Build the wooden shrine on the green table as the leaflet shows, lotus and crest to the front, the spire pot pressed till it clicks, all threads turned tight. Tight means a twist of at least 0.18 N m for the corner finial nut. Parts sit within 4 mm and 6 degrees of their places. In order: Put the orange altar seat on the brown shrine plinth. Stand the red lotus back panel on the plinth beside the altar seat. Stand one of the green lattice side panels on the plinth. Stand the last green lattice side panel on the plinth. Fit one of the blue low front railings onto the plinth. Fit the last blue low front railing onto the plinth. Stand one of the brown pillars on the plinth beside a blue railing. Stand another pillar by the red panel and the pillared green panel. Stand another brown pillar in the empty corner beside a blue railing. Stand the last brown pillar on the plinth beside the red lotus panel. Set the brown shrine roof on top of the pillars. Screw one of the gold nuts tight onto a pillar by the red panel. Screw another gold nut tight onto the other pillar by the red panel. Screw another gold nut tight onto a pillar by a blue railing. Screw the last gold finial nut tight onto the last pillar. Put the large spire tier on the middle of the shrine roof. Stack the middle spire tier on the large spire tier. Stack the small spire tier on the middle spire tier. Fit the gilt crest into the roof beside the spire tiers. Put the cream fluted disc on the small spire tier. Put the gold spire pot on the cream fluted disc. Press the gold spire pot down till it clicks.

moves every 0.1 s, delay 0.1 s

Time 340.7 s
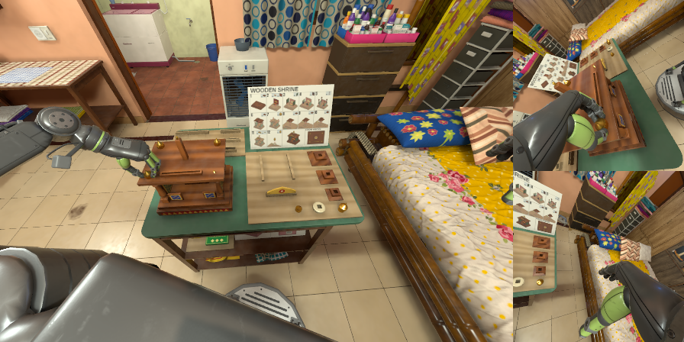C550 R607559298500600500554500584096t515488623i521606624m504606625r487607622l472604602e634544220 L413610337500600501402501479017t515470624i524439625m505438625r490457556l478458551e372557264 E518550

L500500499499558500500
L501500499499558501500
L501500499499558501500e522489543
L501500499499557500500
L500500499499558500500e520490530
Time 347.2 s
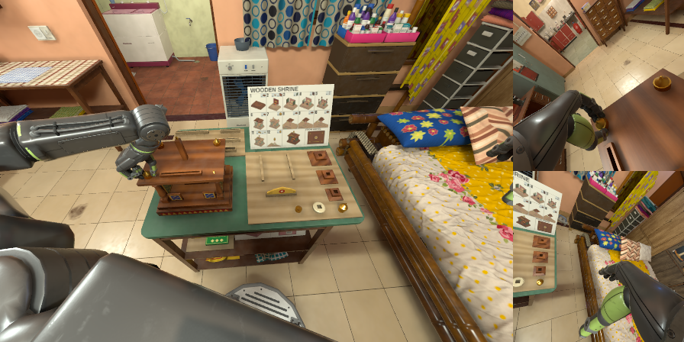C550 R607559298500600500554500584096t515488623i521606624m504606625r487607622l472604602e634543219 L414610336501600499600499507018t516470624i524437625m506437624r490460561l479460555e382549291 E518550

L500499499500555500500r500499497l500500498
L500500499500555500500l500499498e482520442
L501500499500556500500
L501500499501555499500
L501500498501553499500r499499499l500499499e495505447
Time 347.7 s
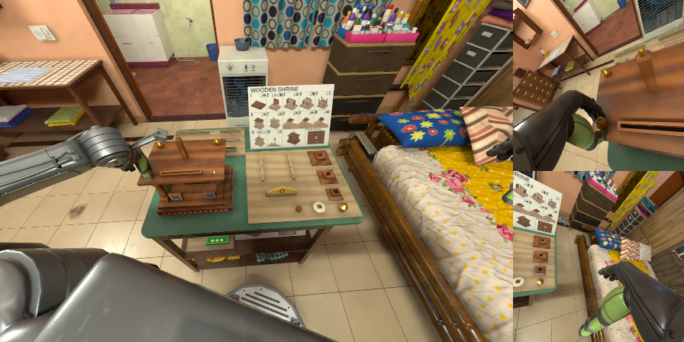C550 R607559298500600500554500584096t515488623i521606624m504606625r487607622l472604602e634543220 L413610337501600498559498419018t515470624i524438625m506437624r491459557l479459552e372558264 E518550

L501501498500551499500e497488462
L501501498500545499500e498476479
Re500501500 L501501498500539499500t500484495r500498499e499474491
L501501498500537499500
L501501498500536499500
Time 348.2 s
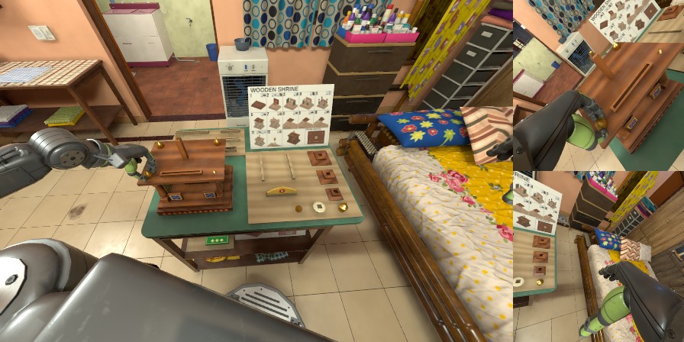C550 R607559298500600500554500584096t515488623i521606624m504606625r487607622l472604602e634543220 L413609337500600500469500405018t515470624i523437625m506437624r490458556l478458551e371552248 E518550

L501501499499536499500
L501500499499539499500
L501500498499544499500
L501500498499548499500
L501500499499552499500
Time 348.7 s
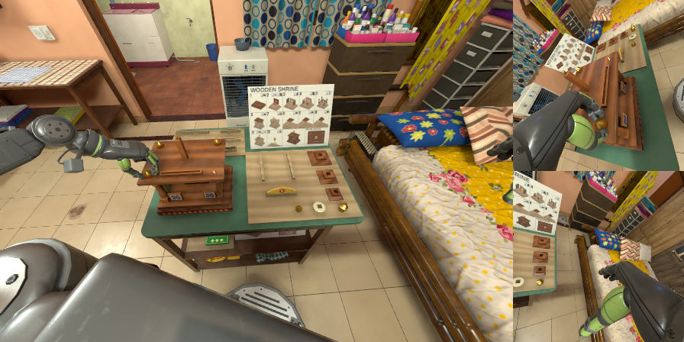C550 R607559298500600500554500584096t515488623i521606624m504606625r487607622l472604602e634543220 L413609337500600501414501450018t515470624i523437625m506437624r490457556l478458551e371552255 E518550

L502500499499555499500
L502500498499555500500
L501500498500555500500
L501500499500555500500t497483495m500506498
L501499499499552501500e518498541
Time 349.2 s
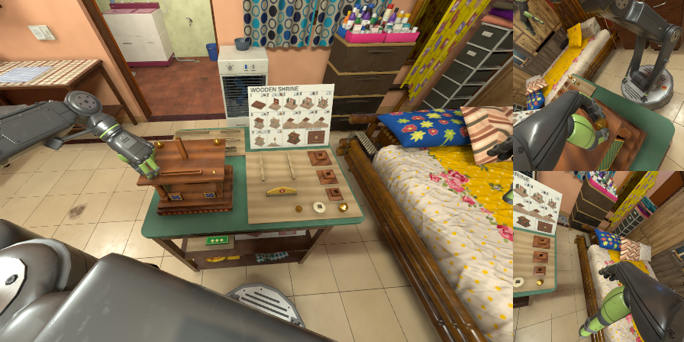C550 R607559298500600500554500584096t515488623i521606624m504606625r487607622l472604602e634543220 L414610337502600501411501545016t518470624i523440625m506438624r490457556l478458551e376553278 E518550

Re500501501 L502499500499533501500
L503499501500512500500t493485495
L503499500500502500500
Lt490486495i499505498m501507497
L503499500500503500500t490484494i499506498m501508497e501497504
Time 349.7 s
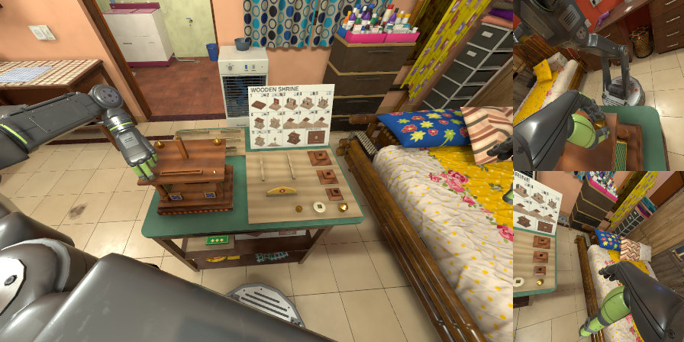C550 R607559298500600500554500584096t515488623i521606624m504606625r487607622l472604602e634544220 L414610337502600500435501576014t520468624i523441624m505438624r490457556l478458551e381553289 E518550

L503499501500515500500t490483494e505497510
L503499501500527500500t490482493
L503498501500534500500t489482493m500509497
L503498501500533500500
L503498501500522501500
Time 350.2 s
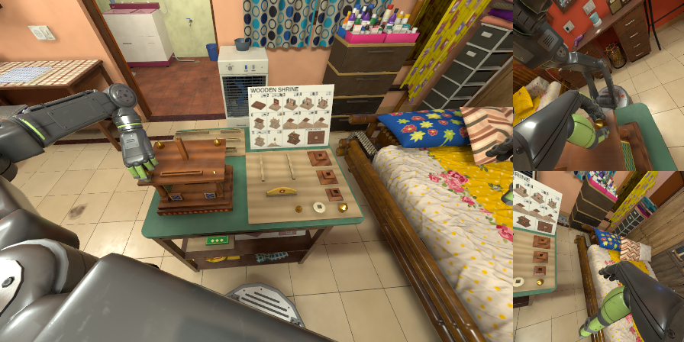C550 R607559298500600500554500584096t515488623i521606624m504606625r487607622l472604602e634544220 L413610337502600500469501595014t520468624i523441624m506437625r490457556l478458551e384553294 E518550

hold
L504498500501502500500
Lt489484494i500503499m499511495
L506498500501503500500
Re500500500 L506499500501515500500t490485494i500501499e504496506
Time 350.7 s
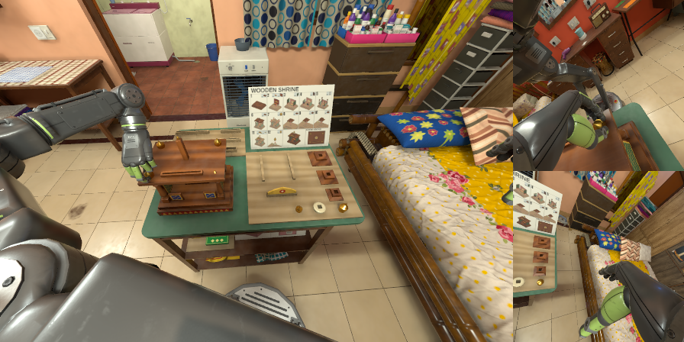C550 R607559298500600500554500584096t515488623i521606624m504606625r487607622l472604602e635544220 L413610337501600499483501598012t518467623i523444624m506437625r490457556l478458551e386553296 E518550

L506498500501528499500e507494508
L506498500500534499500t490487495m500509496e507491508
Re500499500 L506498499500533500500t489486494i500502500m500510496e506489507
L506498499500522500500e504493505
Lt496485494i499506498e502497502
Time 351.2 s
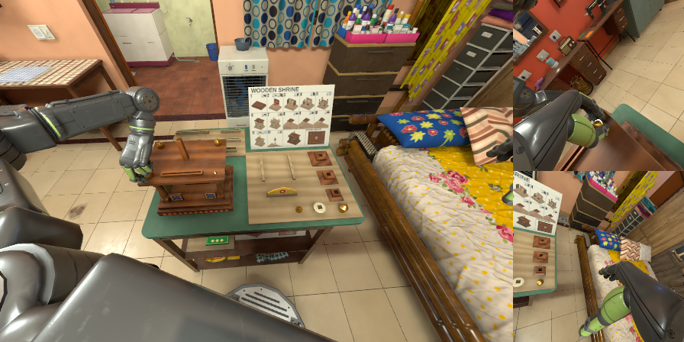C550 R607559298500600500554500584096t515488623i521606624m504606625r487607622l472604602e635543219 L413611337502600499530500595008t522464622i523444624m506438624r490457556l478458551e388549298 E518550

hold
L505498498501501500500
Lt493488496i499504499m500509497
hold
Lt494491497i499503499m500508497
Lt493499500i500496501m500502499r500501502l500501501
Lt491514502i501484502m501489501r500501503l501501503
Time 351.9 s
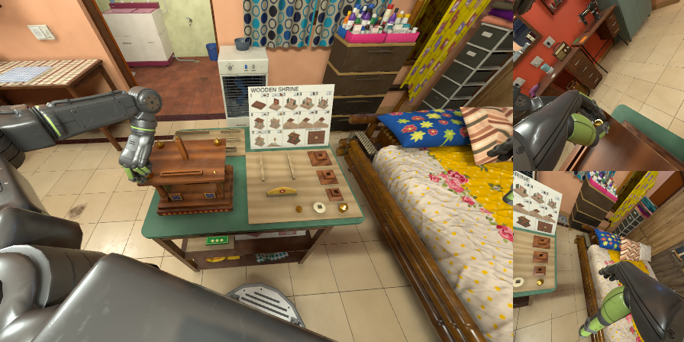C550 R607559298500600500554500584096t515488623i521606624m504606625r487607622l472604602e634543219 L413611337501600499534500594006t525462622i523445624m506438624r490457556l478458551e388548299 E518550

Lt490525502i500481502m501482501r500502508l501502507
Lt489526502i500478501m500481501r500501505
Lt494518500i500482499m500489500
L500499499t499506500i500491500r500500502l500500502
Li500498500l500500502
